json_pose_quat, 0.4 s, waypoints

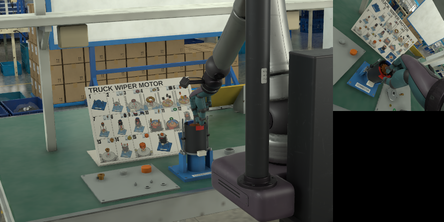R 531 16 187, 9 -8 -99, 100 3 8, 4, tips 15 33 125, 15 61 125, 6 44 74, -10 40 66, -21 40 59. Base. Camera -1074 771 662, 90 -36 -24, -38 -93 -3
{"arm": {"position": [0.531, 0.016, 0.187], "rotation": [0.057, 0.697, 0.715, 0.003], "gripper": 0.004, "thumb": [0.015, 0.033, 0.125], "index": [0.015, 0.061, 0.125], "middle": [0.006, 0.044, 0.074], "ring": [-0.010, 0.040, 0.066], "little": [-0.021, 0.040, 0.059]}, "base": [0.000, 0.000, 0.000]}

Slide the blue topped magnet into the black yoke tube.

{"arm": {"position": [0.530, 0.008, 0.207], "gripper": 0.011, "thumb": [0.015, 0.028, 0.125], "index": [0.015, 0.065, 0.125], "middle": [0.006, 0.043, 0.073]}}
